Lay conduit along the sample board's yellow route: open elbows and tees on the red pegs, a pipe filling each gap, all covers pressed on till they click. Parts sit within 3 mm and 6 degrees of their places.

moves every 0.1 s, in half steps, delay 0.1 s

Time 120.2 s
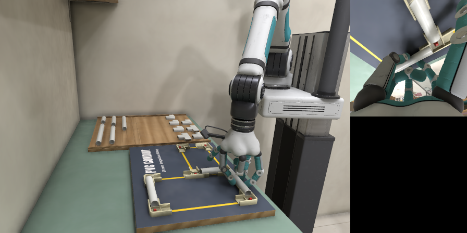C516 R544585395499600500598501520028t500491647i611464630m516523647r483523647l520506593e577445454

Rm505507499r495507499
Rt500490499m505507499r495507499
Rt500498501m502502500r499502500
Rt500502501m501500500r500500501
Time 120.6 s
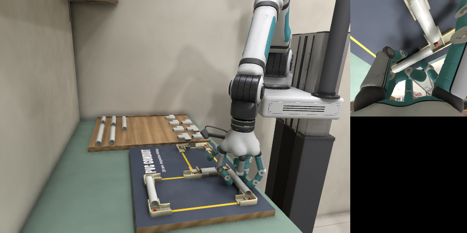C516 R544585395500600500598500520046t500481646i611464630m521530647r478530646l520506593e577445454

Rt500504501
hold
hold
hold
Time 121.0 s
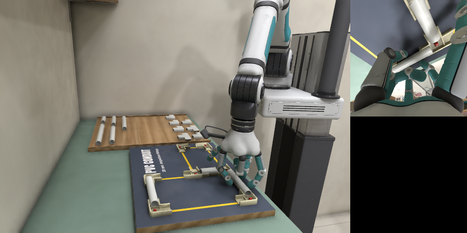C516 R544585395500600500598500520045t500483647i611464630m522530647r478530647l520506593e577445454

R502484500
R500470504500502500500
R489458519500512500500
R473454538500524500500
